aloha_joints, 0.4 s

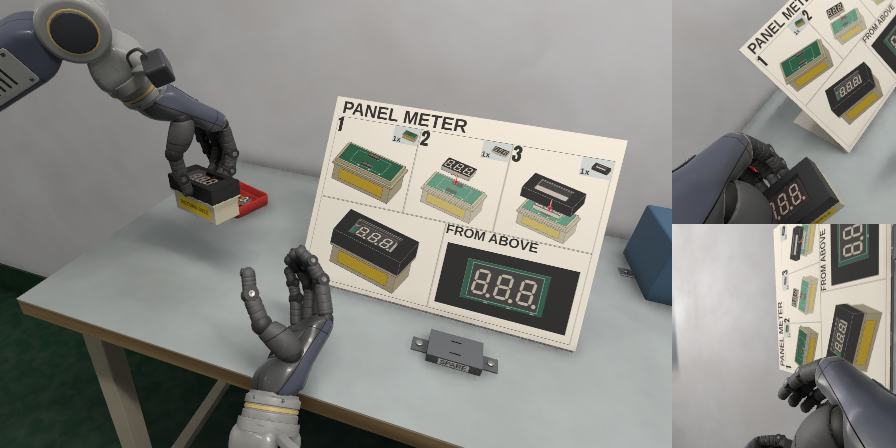R joints -75 48 111 56 88 -80 -24, 494 123 145, 5 67 74, 100 -3 -3, 54, tips 15 12 124, 21 81 125, 4 81 125, -13 82 122, -27 83 110. L joints 65 65 -62 104 53 -87 29, 515 314 176, 1 -6 -100, -100 -9 0, 41, tips 15 -16 124, 21 -73 125, 4 -72 125, -13 -71 122, -28 -87 110. Torso joints 534. Base. Camera 265 -189 442, 61 60 -52, 73 -69 6
[1.130, 1.140, -1.077, 1.812, 0.921, -1.520, 0.509, 0.43, 0.015, -0.016, 0.124, 0.021, -0.073, 0.125, 0.004, -0.072, 0.125, -0.013, -0.071, 0.122, -0.028, -0.087, 0.110, -1.301, 0.838, 1.944, 0.977, 1.544, -1.402, -0.423, 0.56, 0.015, 0.012, 0.124, 0.021, 0.081, 0.125, 0.004, 0.081, 0.125, -0.013, 0.082, 0.122, -0.027, 0.083, 0.110, 0.534, 0.000, 0.000, 0.000]

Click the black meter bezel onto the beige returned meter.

[1.248, 1.029, -1.162, 1.679, 0.776, -1.371, 0.423, 0.28, 0.018, -0.062, 0.107, 0.020, -0.049, 0.118, 0.005, -0.057, 0.120, -0.012, -0.064, 0.120, -0.028, -0.088, 0.110, -1.302, 0.839, 1.944, 0.981, 1.544, -1.401, -0.421, 0.57, 0.015, 0.012, 0.124, 0.021, 0.081, 0.125, 0.004, 0.081, 0.125, -0.013, 0.082, 0.122, -0.027, 0.083, 0.110, 0.534, 0.000, 0.000, 0.000]
